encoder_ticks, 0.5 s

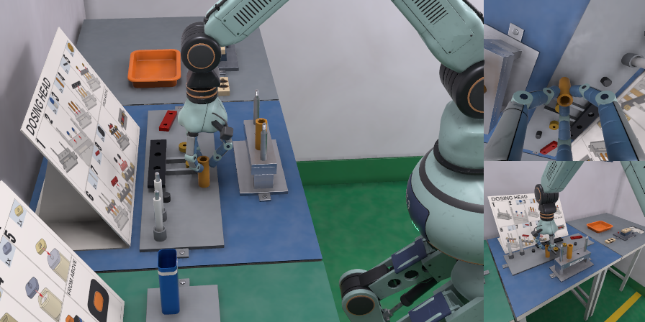R joints -1 25 97 -1 47 1, 491 8 62, 0 -1 -100, 100 2 0, 19, tips 0 -16 146, 16 9 146, -15 9 146. Torso joints 202. Camera 457 1102 811, -3 -82 -56, -100 3 1
2035,2333,3157,2038,2581,2057,19,0,-16,146,16,9,146,-15,9,146,202

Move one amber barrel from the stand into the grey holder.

2039,2335,3162,2046,2572,2048,18,0,-17,146,17,9,146,-16,9,146,202
